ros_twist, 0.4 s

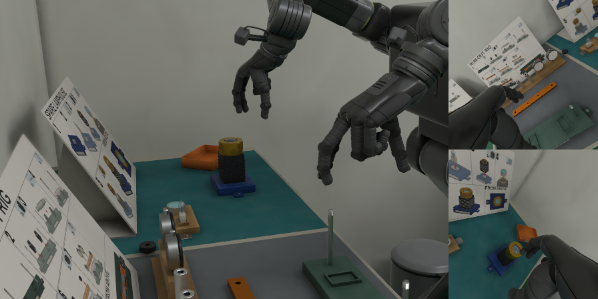R 449 -26 208, 0 0 -100, 37 -93 0, 64, tips 15 8 124, 24 87 126, 6 88 125, -10 40 66, -21 39 59. L 410 431 216, 0 0 -100, -100 0 0, 96, tips 15 12 123, 23 -106 124, 6 -106 125, -10 -40 66, -21 -39 60. Base. Camera 746 1104 471, -19 -94 -29, -98 21 -4

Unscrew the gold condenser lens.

right_twist: {linear: {x: 0.019, y: -0.048, z: -0.035}, angular: {x: -0.02, y: -0.02, z: -1.61}}
right_gripper: {position: 0.066}
right_thumb: {thumb_x: 0.000, thumb_y: -0.012, thumb_z: 0.000}
right_index: {index_x: 0.000, index_y: 0.006, index_z: 0.000}
right_middle: {middle_x: -0.001, middle_y: 0.004, middle_z: 0.000}
right_ring: {ring_x: 0.000, ring_y: 0.000, ring_z: 0.004}
right_little: {little_x: 0.000, little_y: 0.000, little_z: 0.000}
left_twist: {linear: {x: 0.000, y: 0.000, z: 0.000}, angular: {x: 0.00, y: 0.00, z: 0.00}}
left_gripper: {position: 0.096}
left_thumb: {thumb_x: 0.000, thumb_y: 0.000, thumb_z: 0.000}
left_index: {index_x: 0.000, index_y: 0.000, index_z: 0.000}
left_middle: {middle_x: 0.000, middle_y: 0.000, middle_z: 0.000}
left_ring: {ring_x: 0.000, ring_y: 0.000, ring_z: 0.000}
left_little: {little_x: 0.000, little_y: 0.000, little_z: 0.000}
cmd_vel: {linear: {x: 0.000, y: 0.000}, angular: {z: 0.000}}
